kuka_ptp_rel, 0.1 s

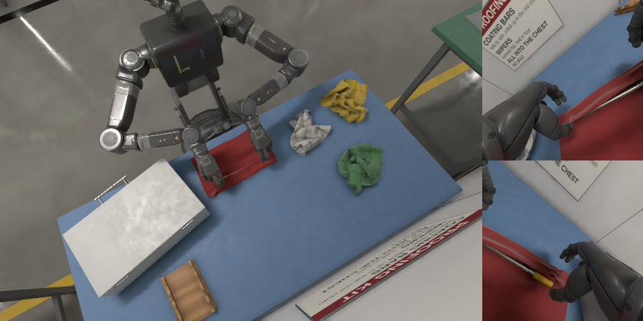R joints 74 42 -82 113 26 -75 76, 535 -132 917, 23 0 -97, 97 1 23, 67, tips 15 6 124, 24 88 125, 6 87 125, -10 41 66, -22 40 59. L joints 76 33 -86 110 26 -81 82, 532 81 916, 23 0 -97, -97 -1 -23, 47, tips 15 -16 124, 23 -77 125, 6 -78 125, -9 -40 66, -21 -39 59. Torso joints 287. Base. Camera 951 -155 2019, -36 12 -92, 46 88 -6

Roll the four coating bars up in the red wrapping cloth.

R: PTP_REL {A1 -0.29, A2 0.16, A3 -0.14, A4 0.77, A5 -1.27, A6 -0.35, A7 0.68}
R: GRIP(66.9)
L: PTP_REL {A1 0.04, A2 0.10, A3 -0.27, A4 0.56, A5 -0.84, A6 -0.31, A7 0.41}
L: GRIP(46.7)
